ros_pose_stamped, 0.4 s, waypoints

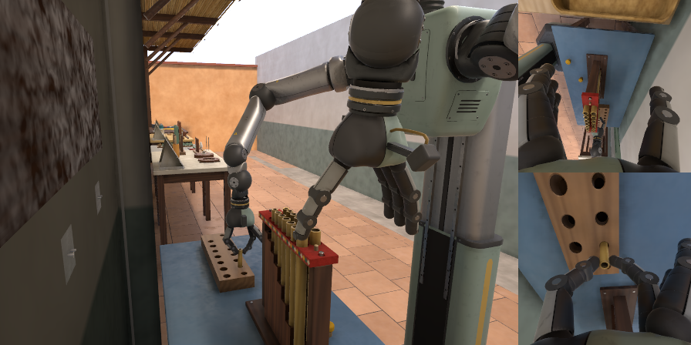R 464 -286 100, 0 1 -100, -100 1 0, 11, tips 0 -15 144, 23 97 134, 0 13 146, -23 95 136. L 476 355 415, -1 -17 -99, 100 -1 -1, 126, tips 0 76 145, 23 -74 147, 0 -74 147, -23 -74 147. Base. Camera 728 721 567, -30 -93 -20, -95 31 0
right_pose: {position: {x: 0.4635, y: -0.2863, z: 0.0998}, orientation: {x: -0.705, y: 0.710, z: 0.002, w: 0.004}}
right_gripper: {position: 0.0106}
right_thumb: {thumb_x: 0.0000, thumb_y: -0.0153, thumb_z: 0.1443}
right_index: {index_x: 0.0230, index_y: 0.0965, index_z: 0.1342}
right_middle: {middle_x: 0.0000, middle_y: 0.0130, middle_z: 0.1458}
right_ring: {ring_x: -0.0230, ring_y: 0.0949, ring_z: 0.1358}
left_pose: {position: {x: 0.4758, y: 0.3550, z: 0.4155}, orientation: {x: 0.707, y: 0.703, z: -0.064, w: 0.055}}
left_gripper: {position: 0.1261}
left_thumb: {thumb_x: 0.0000, thumb_y: 0.0757, thumb_z: 0.1449}
left_index: {index_x: 0.0230, index_y: -0.0741, index_z: 0.1465}
left_middle: {middle_x: 0.0000, middle_y: -0.0741, middle_z: 0.1465}
left_ring: {ring_x: -0.0230, ring_y: -0.0741, ring_z: 0.1465}
base: {forward: 0.0000, left: 0.0000, turn_left: 0.000}

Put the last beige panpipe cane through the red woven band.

right_pose: {position: {x: 0.4624, y: -0.2738, z: 0.1839}, orientation: {x: -0.707, y: 0.707, z: 0.004, w: 0.001}}
right_gripper: {position: 0.0000}
right_thumb: {thumb_x: 0.0000, thumb_y: -0.0104, thumb_z: 0.1429}
right_index: {index_x: 0.0230, index_y: 0.0895, index_z: 0.1392}
right_middle: {middle_x: 0.0000, middle_y: 0.0060, middle_z: 0.1434}
right_ring: {ring_x: -0.0230, ring_y: 0.0922, ring_z: 0.1378}
left_pose: {position: {x: 0.4755, y: 0.3558, z: 0.4154}, orientation: {x: 0.707, y: 0.703, z: -0.064, w: 0.055}}
base: {forward: 0.0000, left: -0.0001, turn_left: 0.000}
